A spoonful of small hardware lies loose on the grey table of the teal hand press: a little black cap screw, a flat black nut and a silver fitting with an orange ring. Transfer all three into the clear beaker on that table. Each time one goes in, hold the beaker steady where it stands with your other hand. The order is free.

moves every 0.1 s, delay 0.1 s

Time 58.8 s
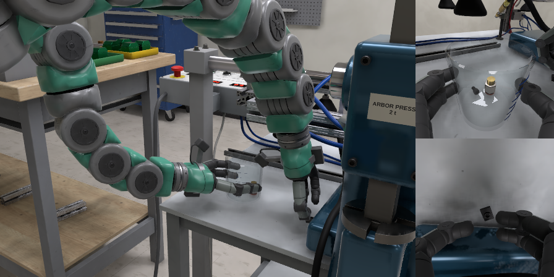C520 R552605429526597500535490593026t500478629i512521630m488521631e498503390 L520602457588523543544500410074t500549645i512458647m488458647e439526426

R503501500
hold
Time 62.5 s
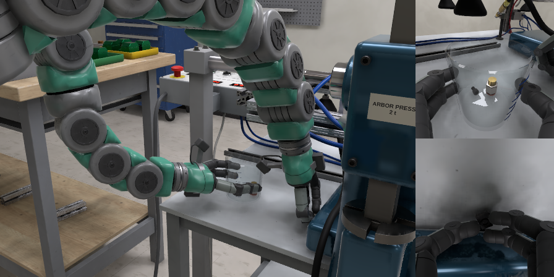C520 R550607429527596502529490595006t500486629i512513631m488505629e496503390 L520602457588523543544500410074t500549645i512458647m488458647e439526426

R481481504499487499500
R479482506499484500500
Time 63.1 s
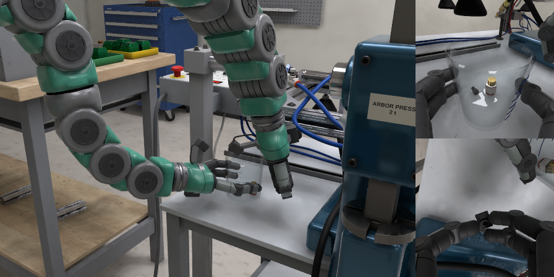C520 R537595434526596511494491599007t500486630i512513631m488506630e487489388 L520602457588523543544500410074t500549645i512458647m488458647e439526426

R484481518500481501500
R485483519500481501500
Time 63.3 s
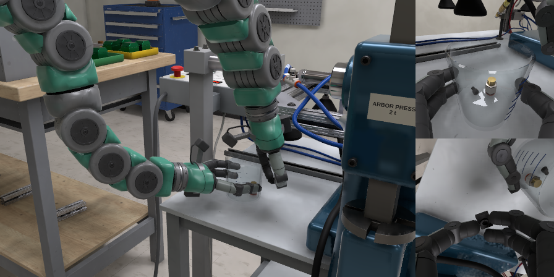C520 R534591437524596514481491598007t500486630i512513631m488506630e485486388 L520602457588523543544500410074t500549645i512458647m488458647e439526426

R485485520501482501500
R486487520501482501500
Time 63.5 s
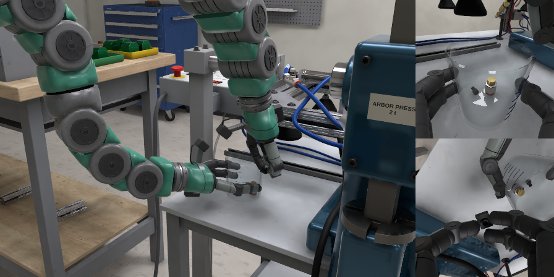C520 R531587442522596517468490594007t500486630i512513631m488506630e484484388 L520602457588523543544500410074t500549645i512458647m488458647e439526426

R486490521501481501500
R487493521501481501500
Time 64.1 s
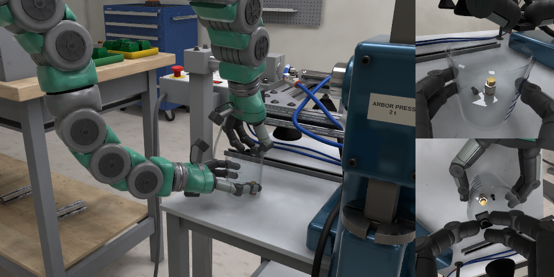C520 R523584454511596527436486576007t500486630i512513631m488506630e484485391 L520602457588523543544500410074t500549645i512458647m488458647e439526426

R495510511502490503500
R498513506501494502500
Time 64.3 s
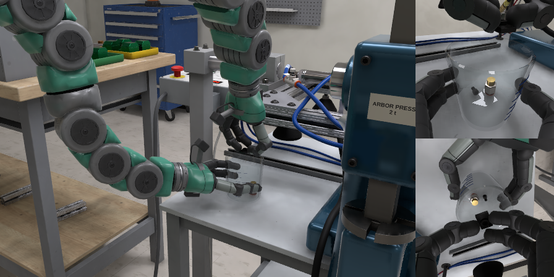C520 R522586457507596529431484570007t500486630i512513631m488506630e485488392 L520602457588523543544500410074t500549645i512458647m488458647e439526426

R498514502
R499509500
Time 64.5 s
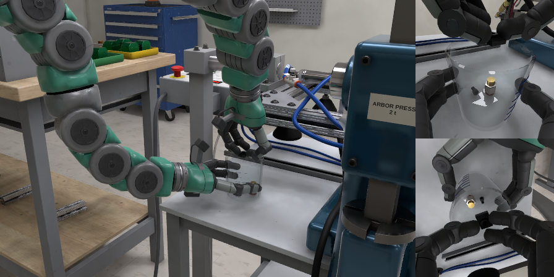C520 R521589457505596529430483569007t500486630i512513631m488506630e486490393 L520602457588523543544500410074t500549645i512458647m488458647e439526426

hold
hold
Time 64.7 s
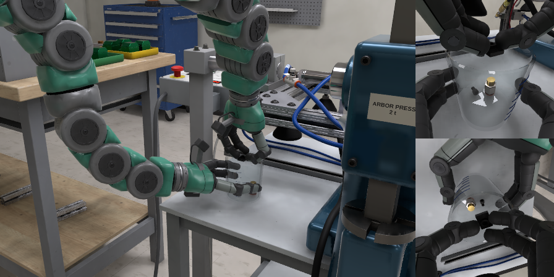C520 R521590457505596529430483569007t500486630i512513631m488506630e486490393 L520602457588523543544500410074t500549645i512458647m488458647e439526426

hold
Rt500501500i500498499
Rt500501500i500499500
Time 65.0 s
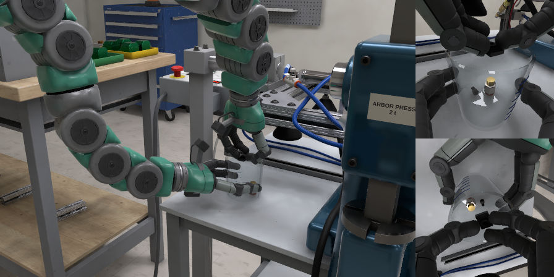C520 R521589457505596529430483569007t500486630i512513631m488506630e486490393 L520602457588523543544500410074t500549645i512458647m488458647e439526426

Rt500499500i500501500m500501500
Rt500498500i500502500m500502500
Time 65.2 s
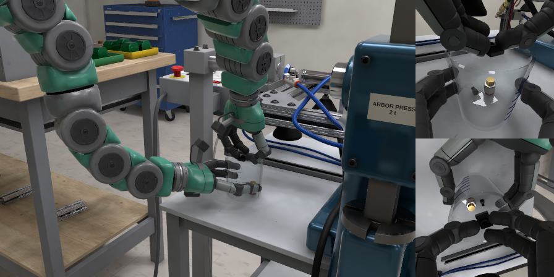C520 R521589457505596529430483569007t500486630i512513631m488506630e486490393 L520602457588523543544500410074t500549645i512458647m488458647e439526426

Rt500497500i500503500m500503500
Rt500495500i500506500m500511501
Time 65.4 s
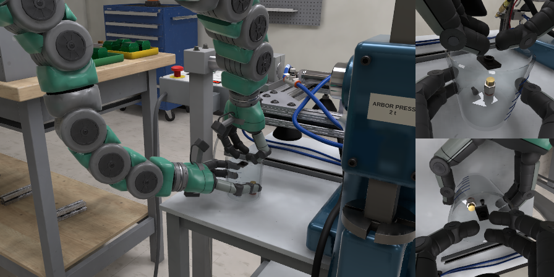C520 R521589457505596529430483569009t500484630i512514631m488507630e486490393 L520602457588523543544500410074t500549645i512458647m488458647e439526426

Ri500504500
hold
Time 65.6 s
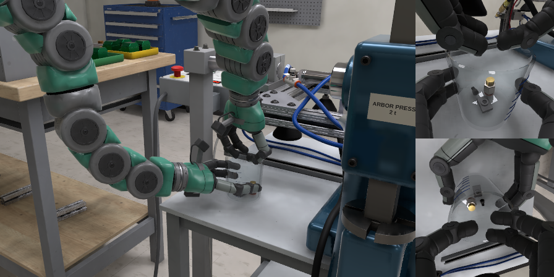C520 R521589457505596529430483569016t500482630i512517631m488512630e486490393 L520602457588523543544500410074t500549645i512458647m488458647e439526426

hold
Ri500500499
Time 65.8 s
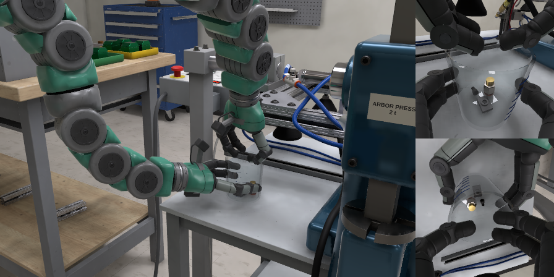C520 R521589457505596529430483569020t500480630i512518631m488517631e486490393 L520602457588523543544500410074t500549645i512458647m488458647e439526426

hold
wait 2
R497492501t500494500i500505500m500506500 Lt500497501i500503500m500503500
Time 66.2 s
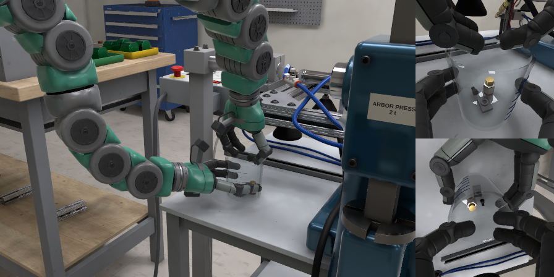C520 R521589457505596529430483569020t500480629i512518630m488518631e486490393 L520602457588523543544500410074t500549645i512458647m488458647e439526426

R492483502501500499500t500487500i500511500m500511500 Lt500501500i500500501m500501500
R484479503t500485501i500514501m500514501 Li500499500m500499500
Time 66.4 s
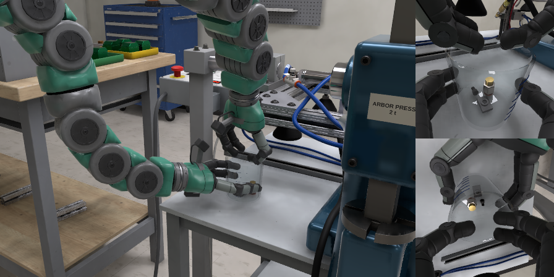C520 R520587458506595529430483569026t500477630i512520630m488520631e484487392 L520602457588523543544500410075t500550646i512458647m488458647e439526426

R478482503500499501500t500491501 Lt500501500i500498500m500498500
R478483502i500506501 L499500500t500502500i500497500m500497500
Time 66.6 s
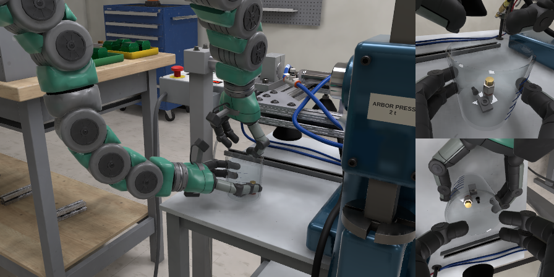C520 R516583458506595530429483569044t500467630i512529631m488529631e481484392 L520602457588523543544500410077t500551645i512457647m488457647e439526426

R481485501 L498499499t500503500i500497500m500497500
R486489501 L495497498t500507500i500490500m500490500
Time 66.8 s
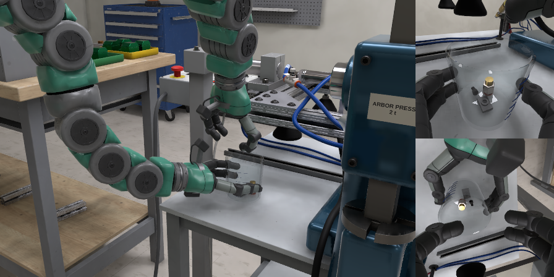C520 R512580458505595530429483568049t500466630i512532631m488532632e478480391 L520602457588523543544500410079t500552645i512456647m488456647e439526426

R490493501 L491495496t500512500i500485500m500485500
R495496500 L486493494t500508500
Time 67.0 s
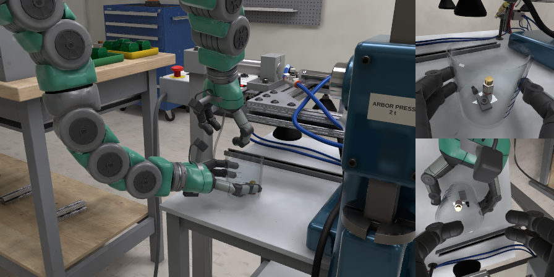C520 R509578458505595530429483568049t500466631i512532632m488532632e477478391 L519601457588523543544500410088t500556645i512451647m488450647e438525426

L481491491t500503500
L476488489
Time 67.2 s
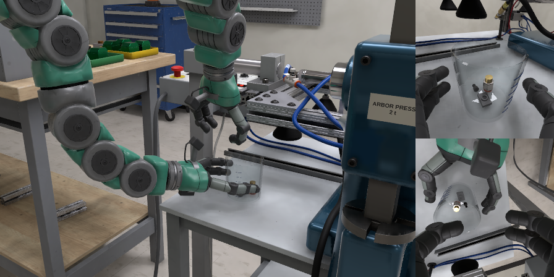C520 R508577458505595530429483568049t500466631i512532632m488532632e476478391 L515600455587523543544500410103t500562646i512442647m488442647e436523427

L475486489e486484501
L475488489e487486500
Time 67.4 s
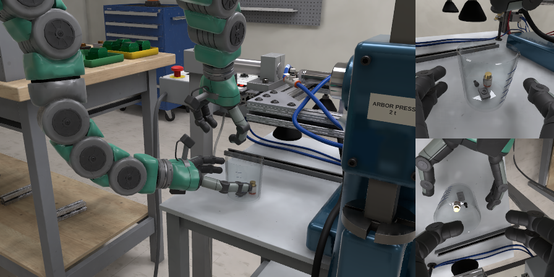C520 R508577458505595530429483568049t500466631i512532632m488532632e477478391 L510597453587523543544500410103t500561646i512441647m488441647e432519427

L480489491e489489500
L485492493e491492500
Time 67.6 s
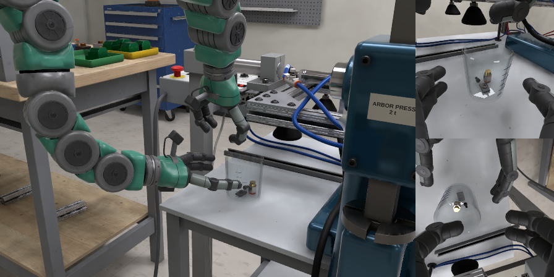C520 R508577458505595530429483568049t500466631i512532632m488532632e477478391 L505595450587523543544500410103t500561646i512441647m488441647e430517427

L490494495
L495497498
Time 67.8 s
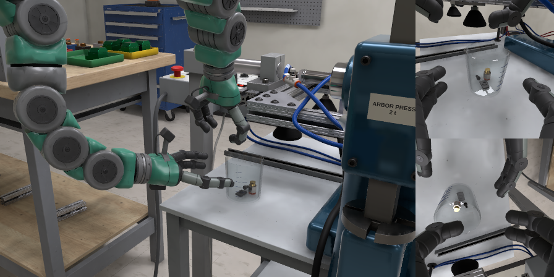C520 R508577458505595530429483568049t500466631i512532632m488532632e477478391 L502593449587523543544500410103t500561646i512441647m488441647e429515427

L498499499
hold
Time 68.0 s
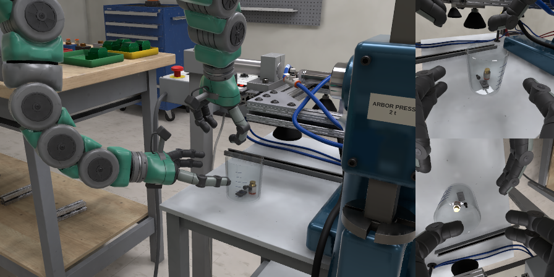C520 R508577458505595530429483568049t500466631i512532632m488532632e477478391 L502592448588523543544500410103t500561646i512441647m488441647e428515427

hold
hold
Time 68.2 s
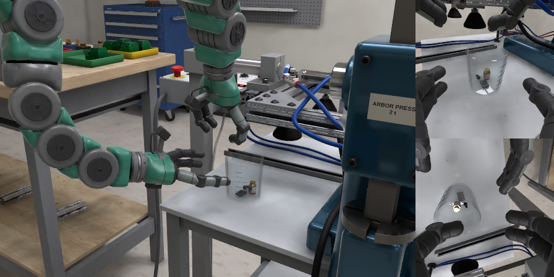C520 R508577458505595530429483568049t500466631i512532632m488532632e477478391 L501592448588523543544500410103t500561646i512441647m488441647e428515427

hold
hold
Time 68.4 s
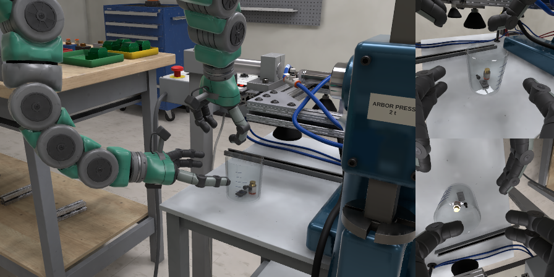C520 R508577458505595530429483568049t500466631i512532632m488532632e477478391 L501592448588523543544500410103t500561646i512441647m488441647e428515427

hold
hold
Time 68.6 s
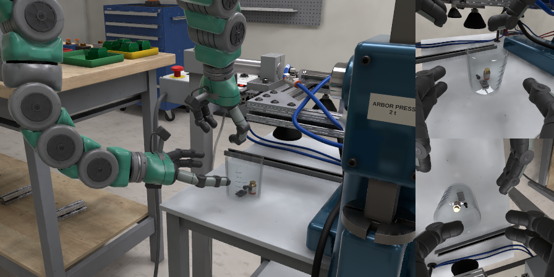C520 R508577458505595530429483568049t500466631i512532632m488532632e477478391 L501592448588523543544500410103t500561646i512441647m488441647e428515427

hold
hold
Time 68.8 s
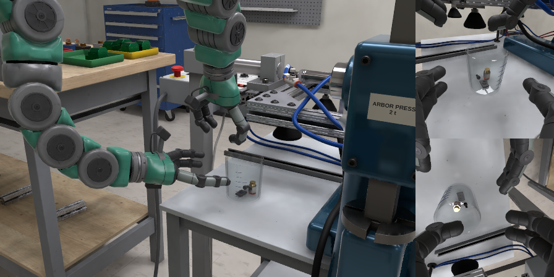C520 R508577458505595530429483568049t500466631i512532632m488532632e477478391 L501592448588523543544500410103t500561646i512441647m488441647e428515427

done
